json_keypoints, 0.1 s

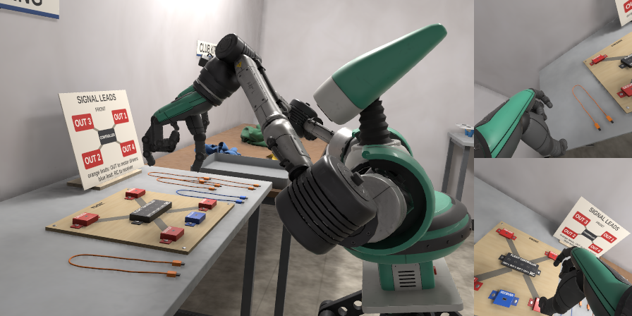R 569 -142 244, -8 8 -99, 99 -14 -9, 44, tips 15 5 123, 16 85 120, 7 43 75, -10 40 66, -21 39 60. L 439 289 240, 0 0 -100, -98 -18 0, 45, tips 15 -4 123, 16 -86 121, 6 -44 74, -10 -40 66, -21 -39 60. Base. Camera 122 1085 419, 24 -95 -19, -96 -26 8
{"right": {"points": [579.3, -152.1, 363.3, 537.5, -137.8, 247.2, 601.0, -146.7, 241.1], "thumb": [15.4, 4.5, 122.9], "index": [15.6, 84.7, 119.8], "middle": [6.5, 43.2, 74.6], "ring": [-10.0, 40.2, 66.3], "little": [-21.2, 38.9, 59.7]}, "left": {"points": [438.9, 289.6, 360.1, 406.6, 283.4, 240.1, 470.9, 295.3, 240.1], "thumb": [15.4, -4.4, 123.1], "index": [15.6, -86.0, 120.7], "middle": [6.1, -43.7, 74.4], "ring": [-10.0, -40.4, 66.3], "little": [-20.9, -39.3, 60.1]}, "base": [0.0, 0.0, 0.000]}

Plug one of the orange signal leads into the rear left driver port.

{"right": {"points": [575.7, -148.5, 348.3, 534.9, -123.6, 235.4, 582.6, -136.1, 226.6], "thumb": [16.4, 15.5, 106.8], "index": [16.6, 74.7, 107.8], "middle": [6.3, 43.9, 74.3], "ring": [-10.1, 40.2, 66.6], "little": [-20.6, 39.1, 60.1]}, "left": {"points": [441.6, 275.3, 338.7, 417.6, 266.3, 218.7, 465.4, 283.8, 218.7], "thumb": [16.4, -15.4, 107.1], "index": [16.6, -75.0, 107.7], "middle": [6.1, -43.7, 74.3], "ring": [-10.1, -40.6, 66.6], "little": [-20.7, -39.4, 60.1]}, "base": [0.1, -0.1, 0.000]}
